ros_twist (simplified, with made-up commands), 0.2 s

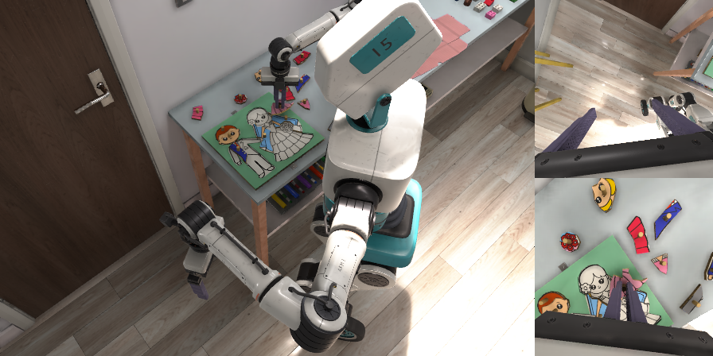R 383 -335 68, 0 -1 -100, -97 -24 0, 10. L 349 404 266, 0 0 -100, 0 -100 0, 128. Base. Camera 83 754 1304, 17 -52 -84, -96 -28 -2

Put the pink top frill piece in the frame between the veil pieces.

right_twist: {linear: {x: -0.061, y: 0.248, z: -0.004}, angular: {x: 0.00, y: 0.00, z: 0.16}}
right_gripper: {position: 0.000}
left_twist: {linear: {x: 0.000, y: 0.000, z: 0.000}, angular: {x: 0.00, y: 0.00, z: 0.00}}
left_gripper: {position: 0.128}
cmd_vel: {linear: {x: 0.000, y: 0.000}, angular: {z: 0.00}}
